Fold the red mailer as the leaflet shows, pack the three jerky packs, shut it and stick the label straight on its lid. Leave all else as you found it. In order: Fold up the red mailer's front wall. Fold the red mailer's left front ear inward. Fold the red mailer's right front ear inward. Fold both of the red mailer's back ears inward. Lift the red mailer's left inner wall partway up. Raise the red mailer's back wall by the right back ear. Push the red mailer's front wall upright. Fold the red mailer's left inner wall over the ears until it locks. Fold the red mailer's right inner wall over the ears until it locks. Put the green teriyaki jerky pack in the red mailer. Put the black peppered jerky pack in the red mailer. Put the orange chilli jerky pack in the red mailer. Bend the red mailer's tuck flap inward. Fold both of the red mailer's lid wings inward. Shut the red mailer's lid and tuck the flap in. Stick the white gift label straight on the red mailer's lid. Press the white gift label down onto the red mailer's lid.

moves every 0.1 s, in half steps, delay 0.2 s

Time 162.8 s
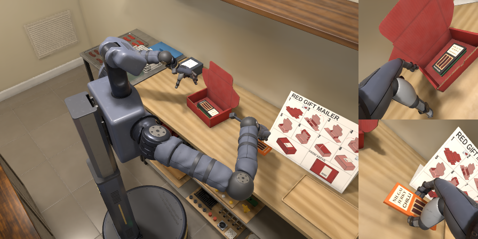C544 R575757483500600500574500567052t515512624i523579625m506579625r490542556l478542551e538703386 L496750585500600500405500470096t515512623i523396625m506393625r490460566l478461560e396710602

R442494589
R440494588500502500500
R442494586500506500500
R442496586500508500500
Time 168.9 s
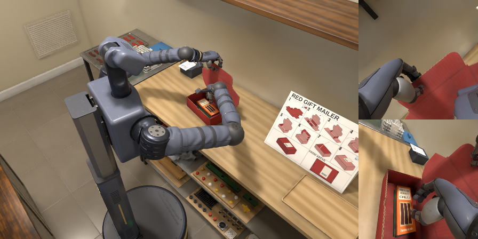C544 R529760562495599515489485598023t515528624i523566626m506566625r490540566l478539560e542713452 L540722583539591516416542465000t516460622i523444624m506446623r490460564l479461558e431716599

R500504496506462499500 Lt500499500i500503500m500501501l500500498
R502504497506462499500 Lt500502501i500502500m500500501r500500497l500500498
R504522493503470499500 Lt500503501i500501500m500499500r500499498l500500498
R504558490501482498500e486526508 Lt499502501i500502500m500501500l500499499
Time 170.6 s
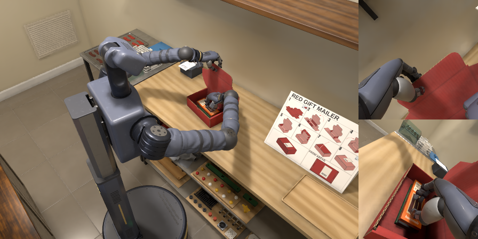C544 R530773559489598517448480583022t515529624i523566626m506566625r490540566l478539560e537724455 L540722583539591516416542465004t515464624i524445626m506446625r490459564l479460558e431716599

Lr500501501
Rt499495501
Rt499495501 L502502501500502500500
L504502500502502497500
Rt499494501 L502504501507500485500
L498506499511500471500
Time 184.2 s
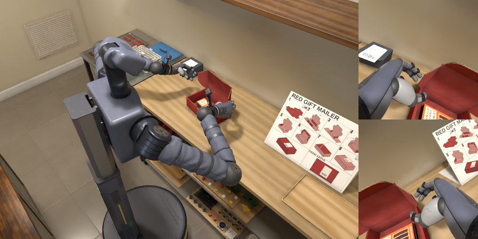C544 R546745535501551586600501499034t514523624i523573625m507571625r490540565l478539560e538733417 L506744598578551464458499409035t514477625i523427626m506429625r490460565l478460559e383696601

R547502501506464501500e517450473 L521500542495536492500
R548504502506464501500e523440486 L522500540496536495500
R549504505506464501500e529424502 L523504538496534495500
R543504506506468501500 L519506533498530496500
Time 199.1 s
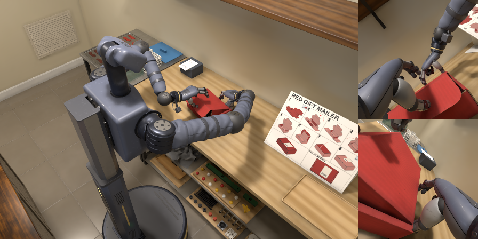C544 R553774566488597523454474585084t515497624i524596625m506596625r490540566l478539560e545710467 L517751551562574527433568470064t515497624i523418625m506418625r490460566l479461559e437695595

L504516508514498470500i500502500m500502500e486568491
L513516513510500482500t500493500
L520516517t501493500i500503500m500503500
Ri501501500 L521512515503498497500
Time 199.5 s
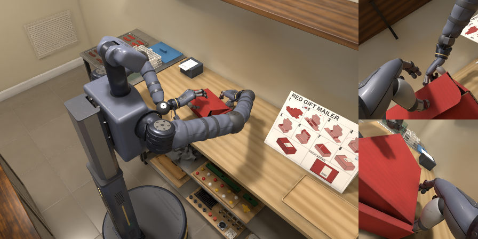C544 R553774567488597523454474585084t515497624i523596625m506596625r490540566l478539560e545711467 L517754552576556533449583477061t514495624i523420625m506419625r490460566l479461560e435710594

Rt502501500 L517510511503498497500t500493500
L514508512
Rt503501501i503501500 L515510513t502493501i500502500m500503500
Rt504500501 L515514513499498504500t502493501
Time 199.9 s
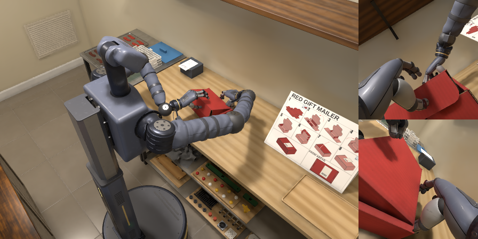C544 R554774567488597523455474585084t513497624i521596625m506596625r490540566l478539560e545711467 L520755553577555533450584477055t513492624i523422625m506422625r490460566l479461560e435712593

L515518513497498513500
Rt505502501i505501500 L515520513496500515500t503494500
Rt506502501 L516522516494500516500t503495500i500503500m500502500e504486501
L516520516493498520500t503495500e506480502
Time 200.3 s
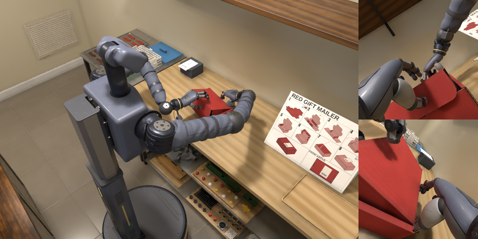C544 R554774566488597523455474586085t513496624i521596625m506596625r490540566l478539560e545711467 L520757553572561532444579475049t512488624i523424625m506424625r490460566l479461560e434711594

Rt507503500i506501500 L517516514492498522500t503494501e505478504
Rt504503500i505499500m500499500 L515514513492500522500t503499501e503480503
Rt502508501i503496501m500496500r500500499l501500499 L513510513493500520500t503493500i500503499m500502499r500500499e503478503
Rt501513501i502494501m500494500r500500497l501500497 L509508511492498522500t503490500m500503500r500500498l500499498e503478503
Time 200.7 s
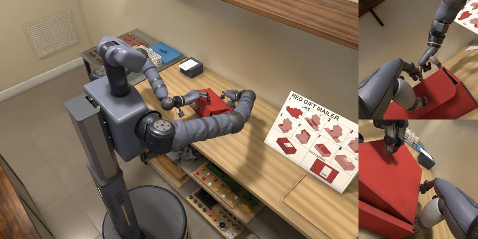C544 R554774567488597523455474586084t514497624i522596625m506596625r490540566l478539560e545711467 L521760554561575526432566469047t512488624i523426625m506426625r490460566l479461560e435707595

Rt502509501i502496501m500497500 L508508506491498524500i500502500m500502500r500500498e503478503
Rt502502500i502498500r500500497l500500497 L508506506491500524500r500499498l500499498e508470499
Rt502497500i503500500m500502500r500500497 L508504506492500519500
Rt502496500i503501500m500503500l500500498 L506502505495500512500
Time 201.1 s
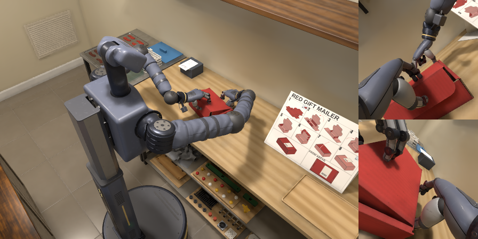C544 R554774567488596523455474586071t513506625i521593626m506592625r490540563l479539557e545710467 L521762554546586520421550465042t514486624i523429625m506429625r490460564l478460558e435701595

Rt502496500r499501499l500501499 Lt500491499r500500499
Rt502496500i503502500r499501500
Rm500501500r500500502l500500501
Rt502497500l500499502 L503494505t500494500
Rm500501500r500500502 L506460505499500504500t500498500
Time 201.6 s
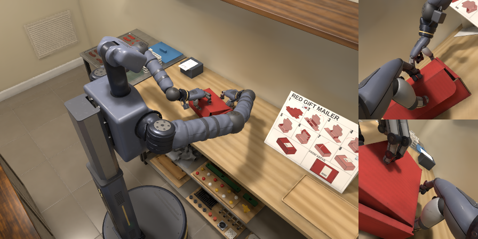C544 R554774567488596523455474586077t513502625i521594626m506594625r490541561l478540555e545710467 L522762554540590517418544464044t515487624i523429625m506428625r490459562l478460557e436697596

Rt502498500r500500502l501500502e500500500 L509424508497500510500t500501500i500499500m500499500e493436505
L511406509494502516500t500502500i500497500m500497500e490412502
L511402509493504520500t500503500i500496500m500495500e486408498
Rt501499500 L512402507492504522500t500503500i500494500m500494500e484408494
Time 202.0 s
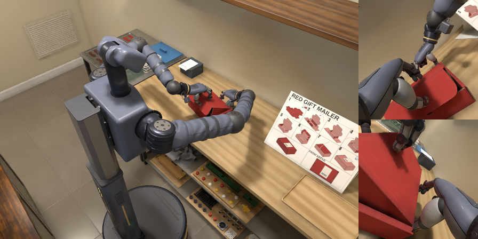C544 R553774567488596523455474585080t514500625i522594626m506595625r490540564l479540557e545710467 L522751555536592515416539463046t515489625i523429625m506428625r490459562l478460557e435691596

L510410506493504520500t500507499i500488500m500489500r500500502l500500501
Rt500498500i501501500m500501500r500500502l500500501 L504446501495504512500t500504500
L501482498t500499500i500493500r500500502l500500501
L502498501499500502500t500498500m500498500r500500502l500500501
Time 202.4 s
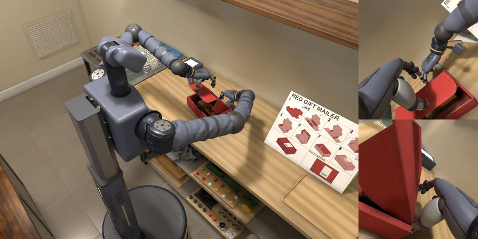C544 R553774567488596523455474585082t515499625i523595626m506595625r490540564l479540558e545710467 L524732556523597509410524464062t515495624i523418625m506418625r490459563l478460557e432672595

Rl500499501 Lt500498500
L500498500r500501501
Ri501501499 L498502499500500503500l501501501
R497500497500504500500 L497520500495500512500
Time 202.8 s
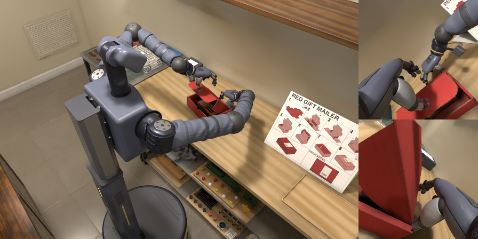C544 R553774567488597523455474585084t515497625i523596626m506596625r490540566l479539559e545711467 L524731556521597508409523464064t515493624i523414625m506414625r490459566l478460559e431670595

R497500495500508500500 L497536500490498521500
L498542499489498525500
L497542497493500520500
Rt500500499i499499500 L488540495500500503500e507514501
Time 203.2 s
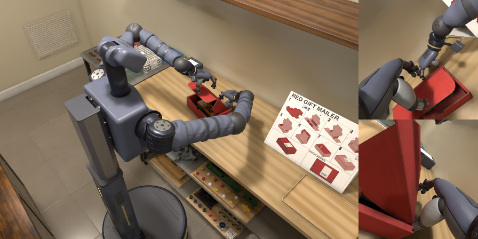C544 R552774566488597523458474587084t515497625i524597625m506596625r490540566l479539560e546710465 L523737556510599504408511463064t515493624i523414625m506414625r490460566l479461559e433671594

Ri499499501 L481536492509500484500e492520509
L478532489512500473500t500499500
L478530489510500472500i500501500
L485520493511500468500t500491500i500504500m500504500r500500499l500500499
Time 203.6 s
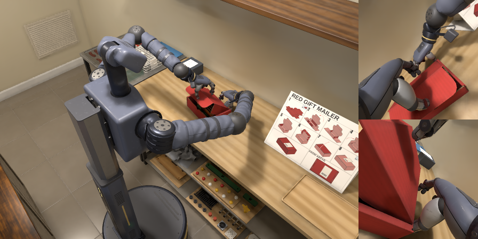C544 R552774566488596524458474587084t515498624i523597625m506596625r490540566l479539560e546710465 L520745554512599506408514463064t515493624i523414625m506414625r490460566l479461559e435674594

L488514495514500465500t501481499i500509500m500509499r500500497l500500498
L490508497514500465500t502470496i499514499m500514498l500500497
L491508498514500465500t500504500i500498500m500498501r500500501l500500501e495548506
Re500498500 L493510499515500463500t499515501e497550500
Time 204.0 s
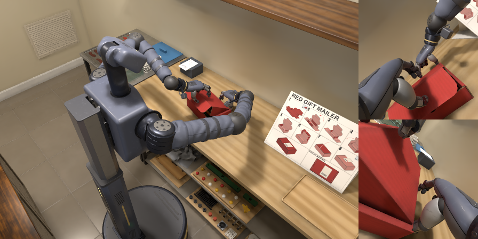C544 R552774566488597524457474587084t514497624i523596626m506596625r490540566l479539560e546710465 L518749553536592515414539466046t515482624i523421625m506421624r490460564l479461558e432685597

Rt501500501 L494510498515500463500i501495500m500495501e500556497
L497512500514500465500t499511500e498558496
L499514502513500466500i500501500m500501500e502550494
L499516504513500466500
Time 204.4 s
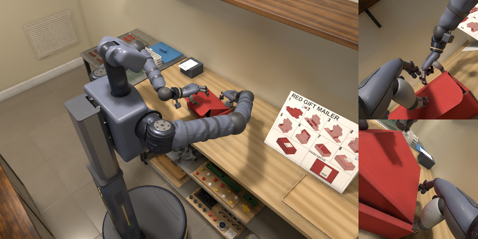C544 R553774566488597523458474587084t515497624i523596626m506596625r490540566l479539560e546710465 L517750553559577524428564471057t515490625i524418625m506418625r490460566l479461559e431696598

Rt501501500 L503516505513500469500t500496500i500502500m500502500
L511520509510500479500t501494500
L518520513t501493500i500503500m500503500
L519514511504498495500t501493500
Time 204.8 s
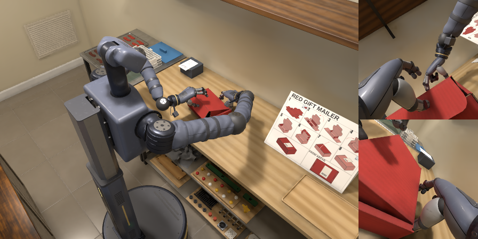C544 R553774566489597524458474587084t514497625i523596626m506596625r490540566l479539560e546710465 L517752553575560529444580478061t514496624i524420625m506420625r490460566l479461559e431706596

Ri502501499 L515508510
L515508510501500496500t502493500
Rt504500499 L515510513501500496500t502492501e509502495
Rt504500500i504502500
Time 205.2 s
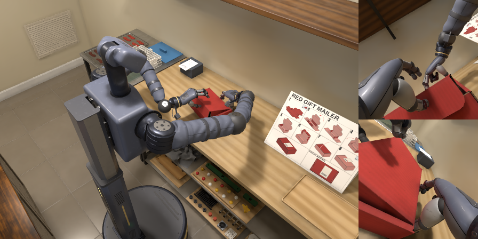C544 R554774566489596524458474587083t513497624i521595625m506596625r490540566l479539560e546710465 L520754554576558530447582479057t513494624i524422625m506422625r490460566l479461559e432709595

Rt505500500 L512506510
hold
Rt506500500i505503500 Lt503493500
Ri506503500 Lt503494500
Rt506499500 Lt503493500
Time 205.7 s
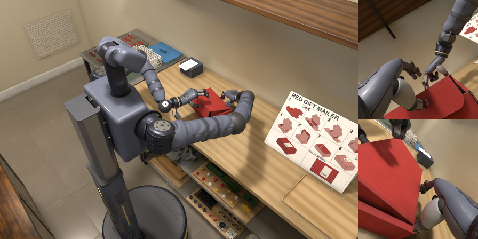C544 R554774566489596524459474587082t513498624i521595626m506596625r490540566l479539560e546710465 L520755554576558530446582478056t512494624i524422625m506422625r490460566l479461559e433709595

Rt506499500i507503499
Ri507503499 Lt503492501
Rt506498500i508503499
hold
Ri508504499 Lt503493500
Rt506498500
Rt506498501 Li500502500m500502499
Lt503483500i500507500m500506499r500499498l500500498
Lt504473497i499511498m500511497r500500497
Ri507504500 L511500509t504468496i499511498m500511497l501500498
Rt505501500 L503476505502498501500t504480500i500499501m500499500
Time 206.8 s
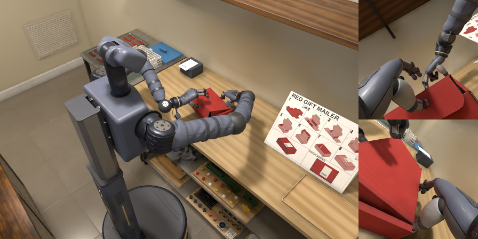C544 R554774566489597524459474587085t515496625i524596625m506596625r490540566l479539560e546710465 L520755554576558530446581478054t512493624i524425625m506425625r490460565l479461559e433709595

L496454499499500507500t503504502i501481503m500479503r500500502l500500501
Rt504502500 L500460500495500519500t502526502i501472502m500468503l500500502e491450514
L507474504490500528500t501531500i500474500m500474501e497444510
Rt500501500i503501499 L512480507489502532500t501522497i500485499r499500501l500500501e498440506
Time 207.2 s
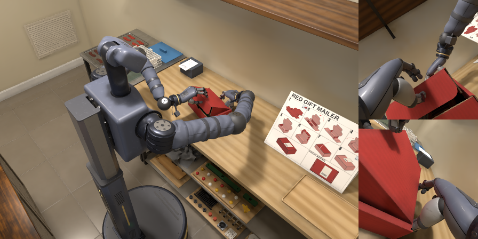C544 R553774566488597524458474587085t518497625i527597626m506596625r490540566l479539560e546710465 L519750554573561529443579477038t514478624i523426626m506425624r491460563l479461557e431705596

Rt496500500i502500499 L513480506487502534500t500513497i500494499l500500501
Ri500499499 L513480506487502534500
Rt496499500i498499500 L512480505487502534500
Ri498499500 L512480505489502535500t500501500e505436494
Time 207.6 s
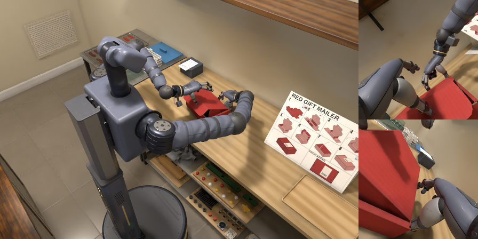C544 R552774566488597523458474587084t519498625i530599625m506596625r490540566l479539560e546710465 L520746555557579523426561471096t516511623i524400626m506400625r490460566l479461559e430693598

Ri496499501 L513480503489502535500t500498501e508432491
Ri495499501 L513482503486500535500t500494502e512436486
L512482505486500535500t500493502e510440485
Ri498499500 L512482505487502534500
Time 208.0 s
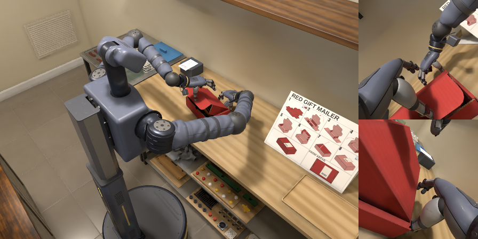C544 R552774566489597523458474587085t515497625i528597625m506596625r490540566l479539560e546710465 L522742556534593514413537468096t515514622i524400626m506399625r490460566l479461560e431679597

L512484505487502534500
L513484503486500535500
L513484503486500532500
L507490501492502519500
